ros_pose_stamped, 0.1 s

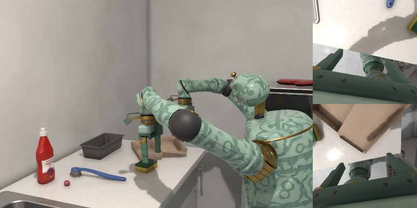R 489 -186 146, -1 0 -100, 0 -100 0, 110. L 487 235 149, -6 0 -100, 0 -100 0, 110. Camera 34 1313 552, 37 -91 -18, -93 -37 -1
right_pose: {position: {x: 0.4887, y: -0.1865, z: 0.1458}, orientation: {x: 1.000, y: 0.001, z: -0.003, w: 0.001}}
right_gripper: {position: 0.1100}
left_pose: {position: {x: 0.4866, y: 0.2346, z: 0.1487}, orientation: {x: 1.000, y: 0.001, z: -0.031, w: 0.000}}
left_gripper: {position: 0.1100}

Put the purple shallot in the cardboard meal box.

right_pose: {position: {x: 0.4875, y: -0.1865, z: 0.1401}, orientation: {x: 1.000, y: 0.001, z: 0.001, w: 0.001}}
left_pose: {position: {x: 0.4905, y: 0.2346, z: 0.1370}, orientation: {x: 0.999, y: 0.001, z: -0.036, w: 0.000}}
